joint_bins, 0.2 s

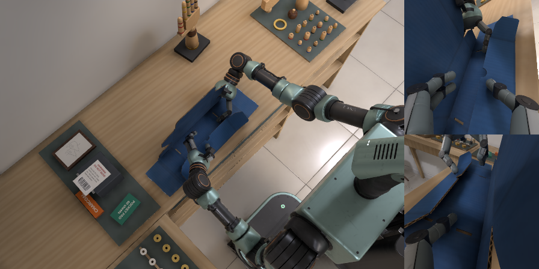R joints 46 -1 35 55 -92 -29, 588 -34 25, -14 83 -54, 92 32 24, 57, tips 0 -35 145, 12 39 146, -12 38 146. L joints -2 0 110 43 -67 0, 528 86 62, 57 -64 -51, -79 -26 -56, 54, tips 0 35 144, 12 -36 146, -12 -37 147. Torso joints 683. Base. Camera 158 432 1402, 27 -26 -93, -71 -71 -1

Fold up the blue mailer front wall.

127 128 131 128 127 129 146 128 127 128 128 127 128 128 128 128 126 128 138 125 121 133 118 128 130 129 128 128 128 128 128 128 128 128 128 128
